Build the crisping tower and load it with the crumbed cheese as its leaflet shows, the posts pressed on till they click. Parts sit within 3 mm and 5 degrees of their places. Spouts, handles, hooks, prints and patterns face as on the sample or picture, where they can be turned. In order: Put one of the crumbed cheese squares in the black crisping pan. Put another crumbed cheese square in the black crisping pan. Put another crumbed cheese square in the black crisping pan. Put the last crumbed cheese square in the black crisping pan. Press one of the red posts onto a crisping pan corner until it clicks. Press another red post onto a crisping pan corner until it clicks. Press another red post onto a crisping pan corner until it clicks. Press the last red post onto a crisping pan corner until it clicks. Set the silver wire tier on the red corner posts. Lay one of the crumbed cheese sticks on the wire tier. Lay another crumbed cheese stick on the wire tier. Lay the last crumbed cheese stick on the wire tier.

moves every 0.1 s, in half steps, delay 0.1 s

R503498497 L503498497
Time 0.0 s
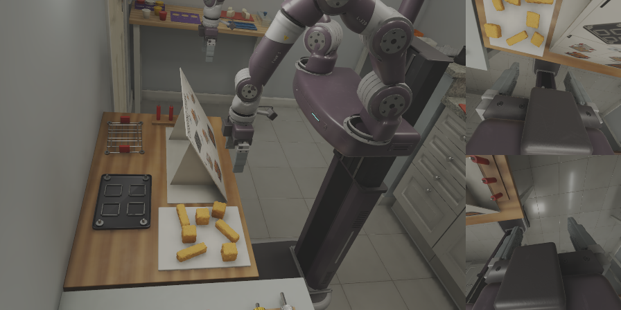C538 R493650602499600500479500598094e535545573 L523654443499600500479499598094e556536442

B504499505
B514497517
R499498499 L499500499 B527494532
B539492546
B548491556
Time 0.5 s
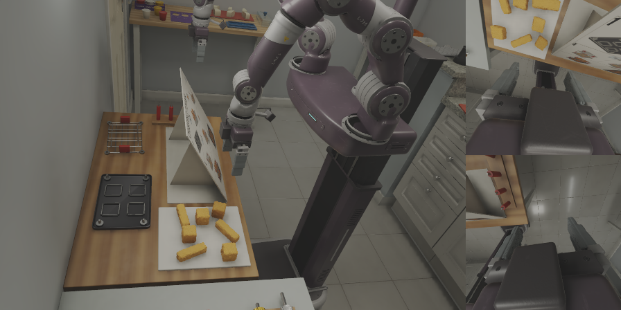C538 R474649591499600500470500595094e517545566 L518654435498600500470499595094e550537437

B553490562
B554490564
B551491560
B543492552
B533494540
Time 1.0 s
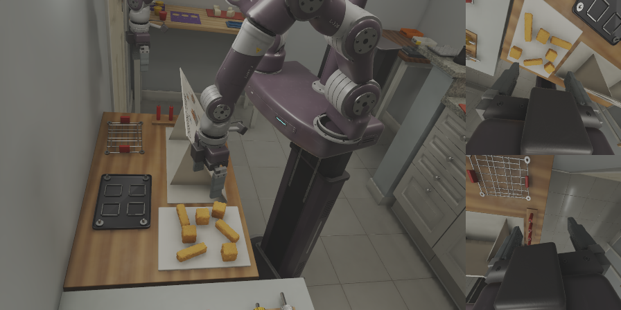C538 R425650553500600500449500586094e476545539 L503655411499600500449499586094e537536422

B521496525
B508498510
hold
hold
hold
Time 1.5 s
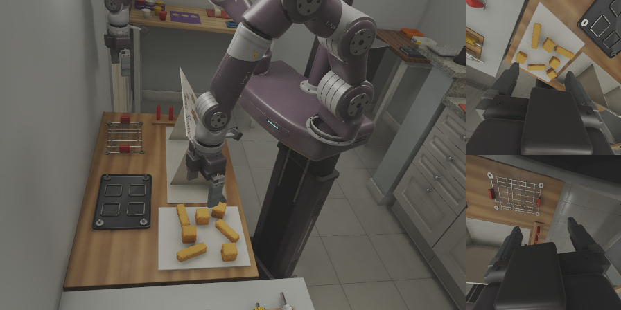C538 R419650546499600500445500584094e468545533 L503654407499600500446499584094e535536419

hold
hold
hold
hold
hold
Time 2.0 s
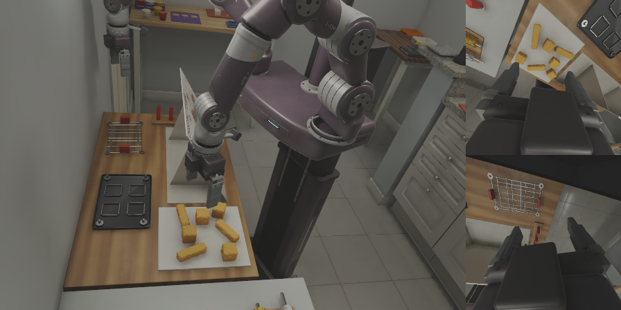C538 R418650545500600500445500584094e468545533 L502654407499600500446499584094e534536418

hold
R507500482500500500460 L510488490500502500500
R511506460500502500500 L520476477500504500500
R518510433500504500500 L539476454500510500500
R525512412500506500500 L559484435500514500500
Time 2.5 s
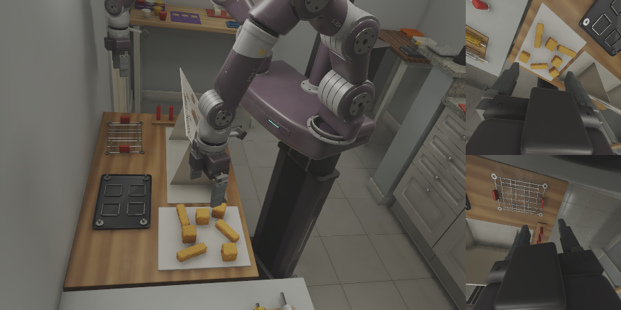C538 R420652537500600500447500585054e468544529 L507651402499600500449500586094e539533416

R529514402500506500500 L570492426500516500500
R530516398500506500500 L574496422500518500500
R530518401500506500500 L572498422500518500500
R528518401 L573500423499518499500
R528516401499504501500 L573500423499516499500
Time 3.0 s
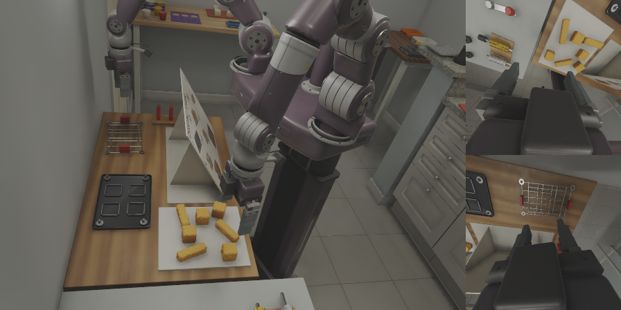C538 R428657510500600501451499587054e469543513 L526650381498600501464499593094e551532404

R528516401497506500500 L573500423499516499500
R528516401497506500500 L573500423499518499500
R528518401500506500500 L570500423499518499500
R528518401500506500500 L567504429499516499500
R528518401497506500500 L559510437497514497500
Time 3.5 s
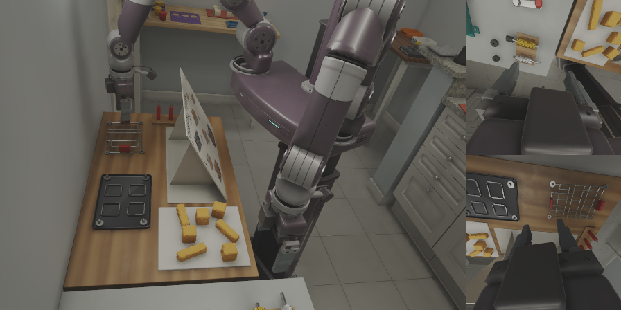C538 R436662482499600501457499590054e471546495 L545650361498600501479499598094e562534393

R525518401497506500500 L541512459497510497500
R525518401499506499500 L522512477
R526518402499506499500 L511508491499502499500
R526518402497506500500
R526518402499506501500
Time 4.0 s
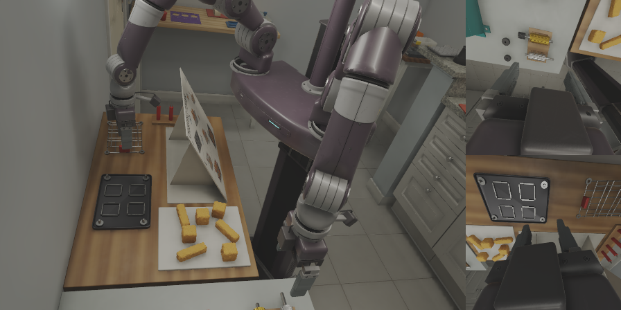C538 R444667455500600501462499592054e475552478 L551653354500600500484500599094e565537388

R526518402499504501500
R533518404497506500500
R543520411497506500500
R557522422497506500500
R570522432497508500500
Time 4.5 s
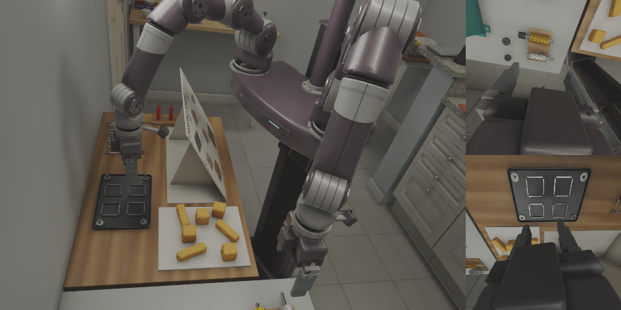C538 R456673430499600501467499594054e483560462 L551653354500600500484500599094e564537388

R583522450499508499500
R593522468500506500500
R599522485499506501500
R602520499497506500500 L500498503
R602518511499506499500
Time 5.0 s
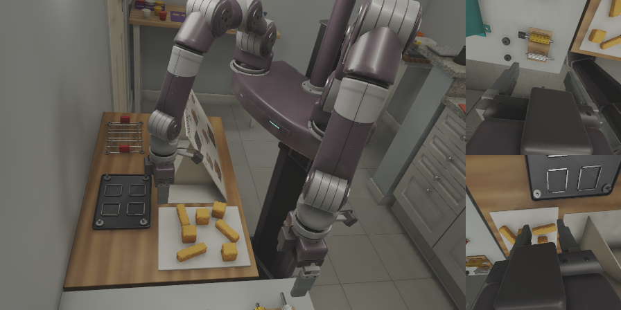C538 R482680422499600500474499596054e498562453 L551653354500600500484500599094e564537388

R601518518499506499500
R595520518499506499500
R582522516500504497500
R555522512500502497500
R531520508
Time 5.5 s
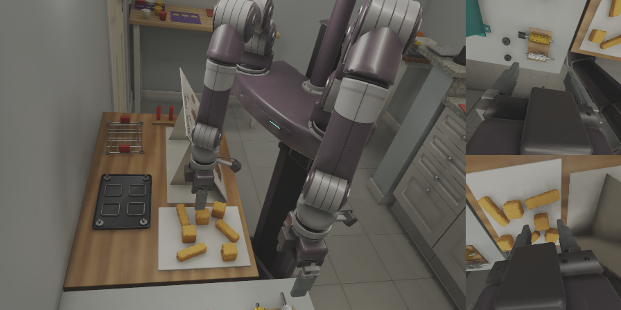C538 R505686426500600500478500598054e511563449 L551653354500600500484500599094e564537388

R513514504500502500500
R503508503
R500504503
hold
hold
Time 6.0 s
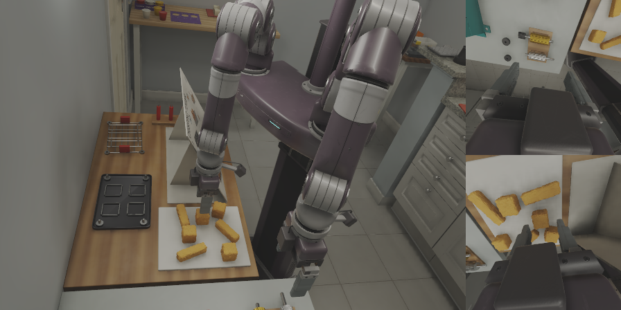C538 R506688426500600500479500598054e512565448 L551653354500600500484500599094e564537388

hold
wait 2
R501496504 L500496506
hold
L501496504
hold
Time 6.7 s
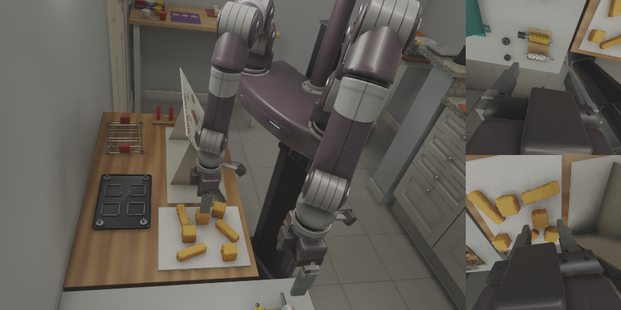C538 R506688427500600500479500598054e512564448 L551653354500600500484500599094e564537389

hold
R503510497500504500500
R504522493499506499500
R506536494499506499500
R503544497500504500497
R503538500500502500500
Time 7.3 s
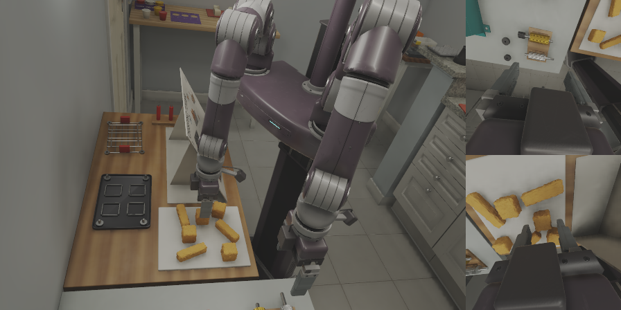C538 R507694425500600500483500599054e512572445 L551653354500600500484500599094e564537389

R501524501499502501497
R500510503499500501500
R500502503499500499497
R500498503499500499500
R500498503500500500497
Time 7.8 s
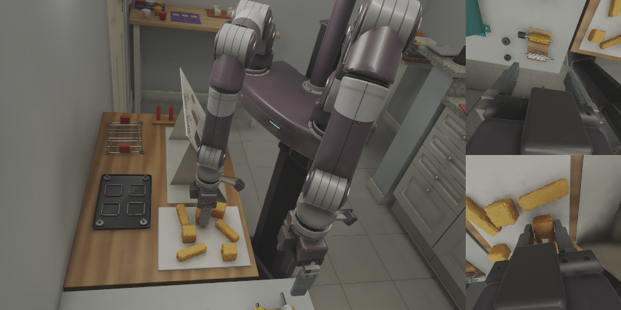C538 R507699425500600500484500599045e512575445 L551653354500600500484500599094e564537389

hold
R501498501499500501497
hold
R500498503500500500497
hold
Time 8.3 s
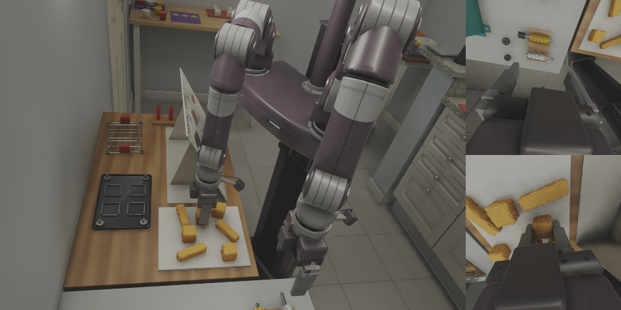C538 R507699425500600500484500599039e512575445 L551653354500600500484500599094e564537389

hold
hold
R500480503
R497458500
R482438493
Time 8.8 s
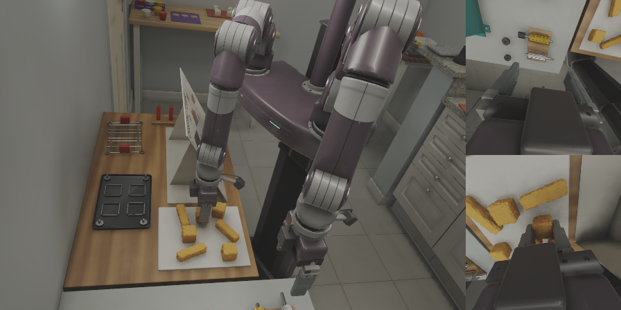C538 R507695424500600500483500599039e512571446 L551653354500600500484500599094e564537389

R459430488
R431456488
R407488492
R397502508
R395504523
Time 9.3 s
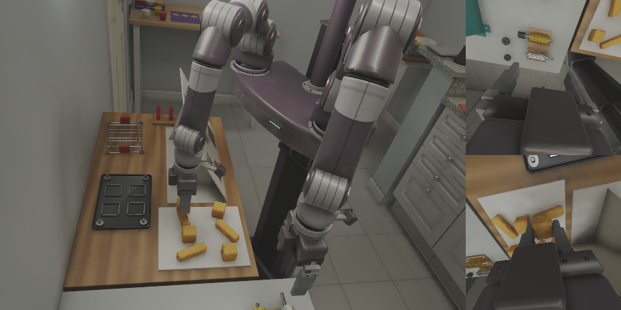C538 R487686422501600500484500599039e499566451 L551653354500600500484500599094e564537389

R398504537
R404502546
R404502549
R406504553
R407504557
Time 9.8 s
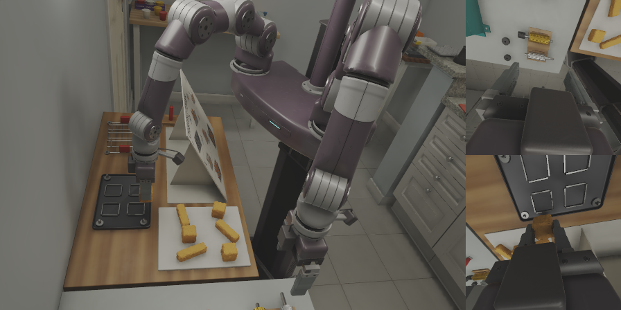C538 R459687432501600500484500599039e482570460 L551653354500600500484500599094e564537389

R410504557
R417508556
R427510551
R448514536
R472516520
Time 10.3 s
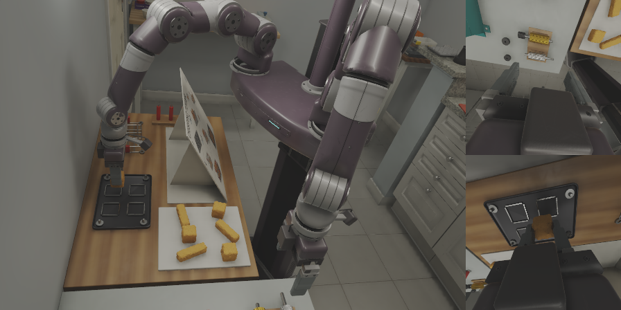C538 R438690445500600500483500599039e470576470 L551653354500600500484500599094e565537389

R490510510
hold
hold
hold
hold
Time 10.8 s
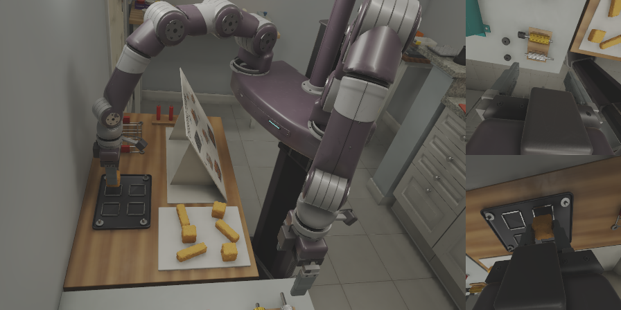C538 R436691446500600500483500599039e469577471 L551653354500600500484500599094e565537389

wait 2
R499512504
R499524504
R499530504
R499530501
R500524503
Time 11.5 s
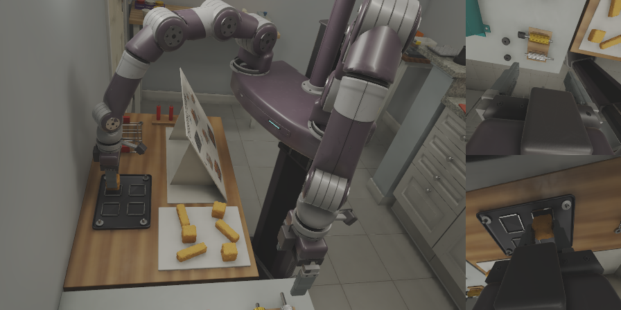C538 R436697446500600500484500599039e468584471 L551653354500600500484500599094e564537389

R503516503
R501508501
R501502501499500499510
hold
hold
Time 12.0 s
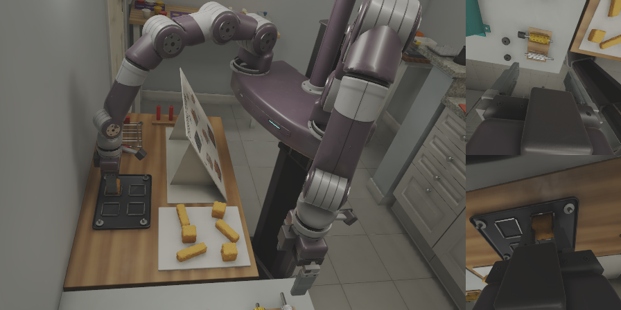C538 R436700446500600500483500599049e468586471 L551653354500600500484500599094e564537389

hold
hold
hold
hold
R501480501
R504458499500496500500
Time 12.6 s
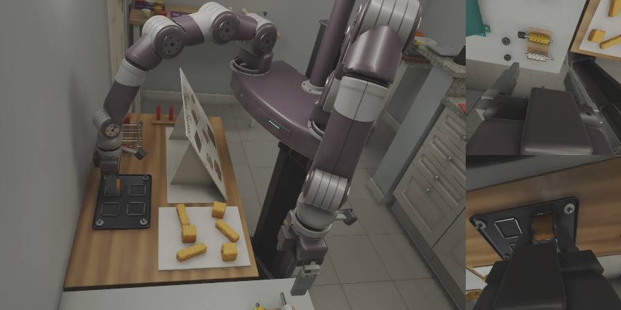C538 R436700446501600500483500599049e468585471 L551653354500600500484500599094e565537389

R517440486500486500500
R531432472500474500505
R541446464500466500500
R545468460500464500500 L501498501
R545486457500462500500
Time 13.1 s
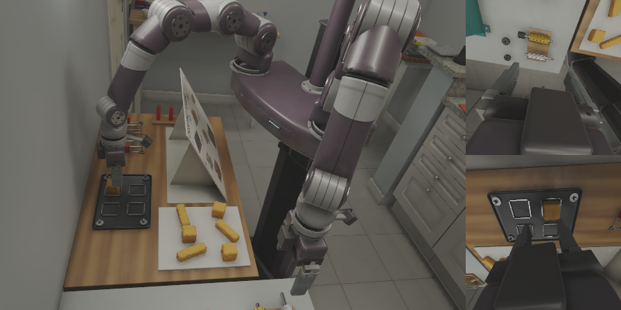C538 R443685439500600500463500593054e475571467 L551653354500600500484500599094e564537389

R545496457501462499500
R545498457500462497500
R545498457499462499500
R546498459499462499500
R545498460499462499500
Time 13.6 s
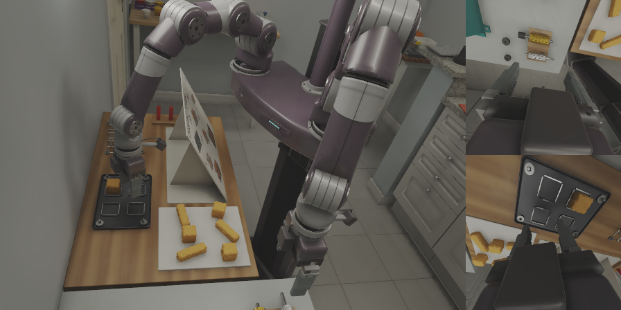C538 R456685427500600500432500574054e483571459 L551653354500600500484500599094e564537389

R546498462500462500500
R545498463500462500500
R546498464499464499500
R548498466497464500500
R548498469497462500500
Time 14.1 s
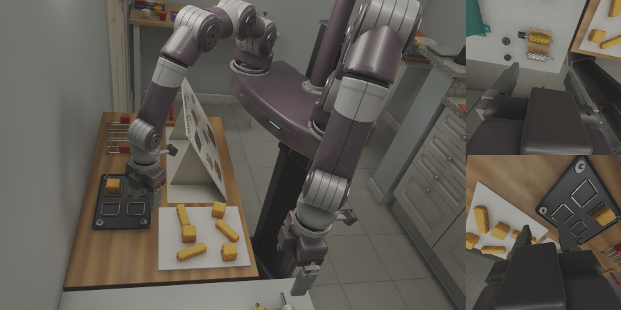C538 R469684416500600500410500545054e492572452 L551653354500600500484500599094e564537389

R551498471500462500500
R554498474500462500500
R554498477499462499500e528496477 Le500502500
R555498484499462499500
R558500490500464500500
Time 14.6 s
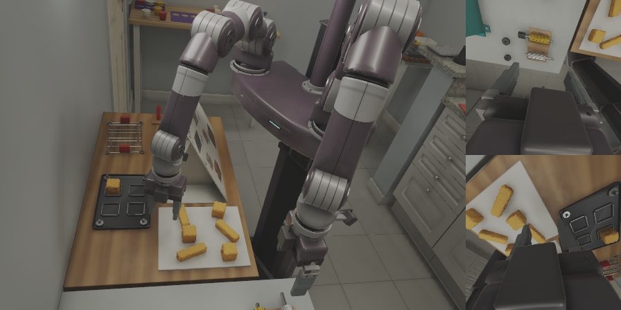C538 R484684409500600500400500509054e501571447 L551653354500600500484500599094e564537389

R561502493500464500500
R559504497499464499500
R544510498499474499500
R525514500500484500500
R511514503
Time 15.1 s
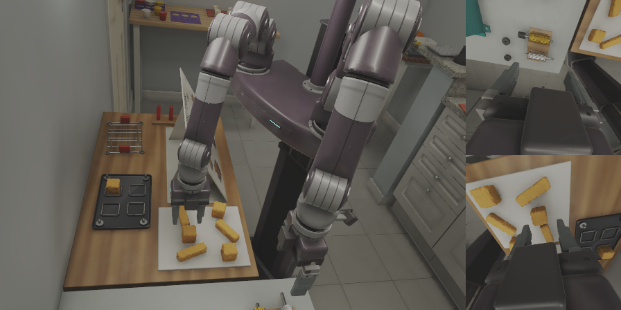C538 R497686407500600500402500480054e508571444 L551653354500600500484500599094e564537389

R503510503
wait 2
R500498503
hold
R500500503
R501510504
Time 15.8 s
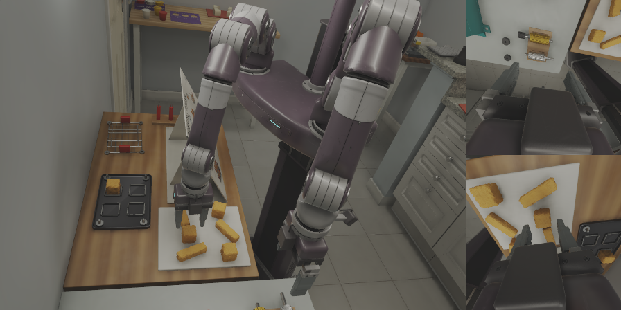C538 R499689407500600500403500477054e509573444 L551653354500600500484500599094e564537389

R503522503499504499500
R503534503
R501542504500504500497
R501536504500502500496
R501520501
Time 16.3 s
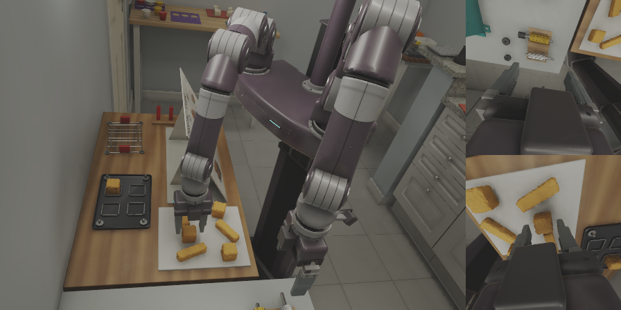C538 R499697407500600500402500480050e508581442 L551653354500600500484500599094e564537389

R500508503500500500497
hold
R500498503500500500497
hold
R503498503499500501497
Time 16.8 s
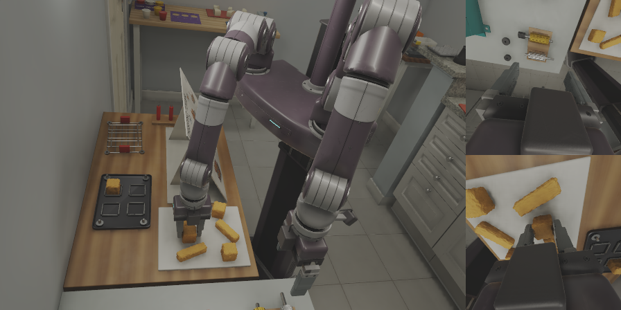C538 R499699407500600500402501480044e508582442 L551653354500600500484500599094e564537389

hold
R500498503500500500497
hold
R500498503500500500497
hold
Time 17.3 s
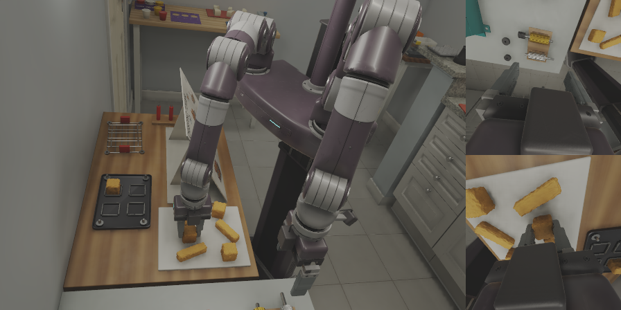C538 R499699407500600500402500480039e508582442 L551653354500600500484500599094e564537389

hold
R500480503
R497458503500502500500
R482438504500512500500
R465430507500524500500
R451450510500530500500
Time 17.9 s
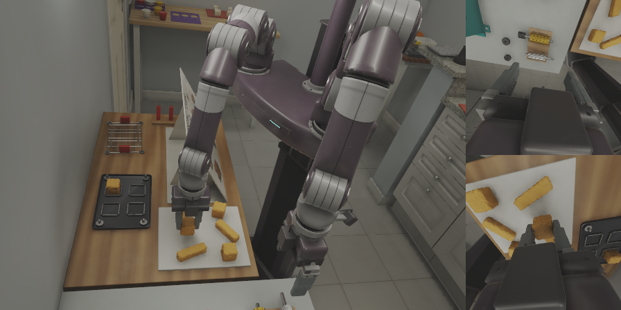C538 R495687407500600500401500489039e506572445 L551653354500600500484500599094e564537389

R444476512500536500500
R442492513500538500500
R445498516500538500500
R448498519500538500500
R452498523500536500500
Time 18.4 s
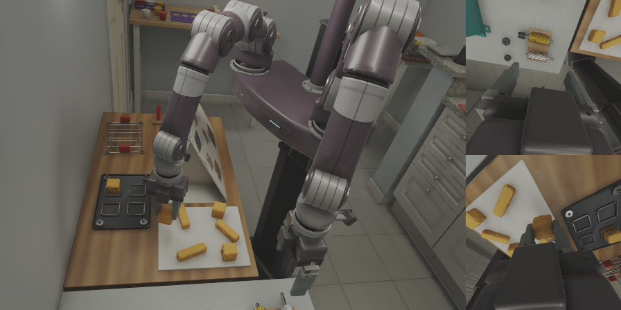C538 R479685411501600500403501525039e497571449 L551653354500600500484500599094e564537389

R454498527501536501500
R456498530501538501500
R459498533499538501500
R463498534499538501500
R466498540500538500500
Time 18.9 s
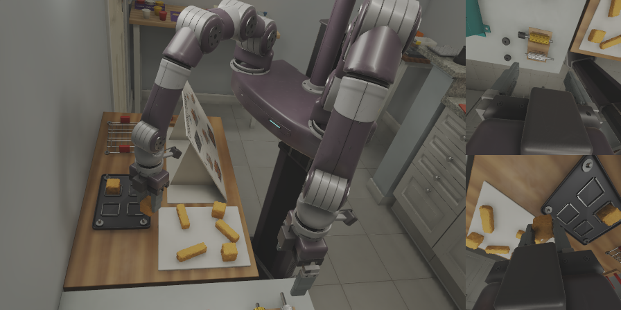C538 R467685418500600500418501558039e489571453 L551653354500600500484500599094e564537389

R469498543501536501500
R472498545501536501500
R475498548500538500500
R478498551500538500500
R481498554500538500500
